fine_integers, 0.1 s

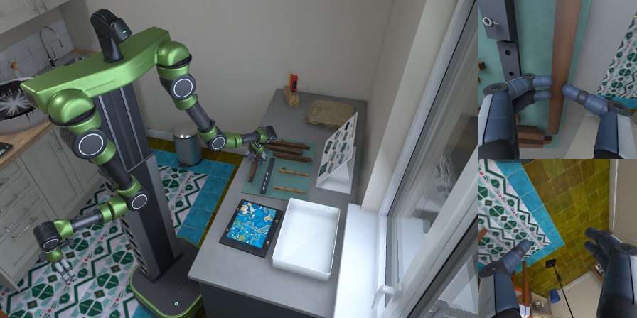R 43 -494 197, 32 -13 -94, 95 0 32, 84, tips 0 -51 146, 12 50 147, -12 50 147. L 190 619 53, -1 0 -100, -92 -40 1, 14, tips 0 16 129, 12 -15 131, -12 -15 131. Base. Camera 1065 -599 1443, -47 57 -67, 79 61 -3
4332,-49425,19677,20058,19735,1977,8389,0,-5086,14566,1151,5018,14702,-1152,5008,14705,18975,61946,5320,26245,-17205,-86,1393,0,1571,12915,1151,-1530,13076,-1152,-1533,13073,0,0,0

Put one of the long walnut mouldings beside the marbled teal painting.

4325,-49429,19665,20056,19732,1985,8421,0,-5052,14583,1152,5052,14701,-1152,4985,14678,18990,61926,6444,26243,-17205,-84,51,0,869,12516,1152,-934,12778,-1152,-938,12776,1,-5,-2
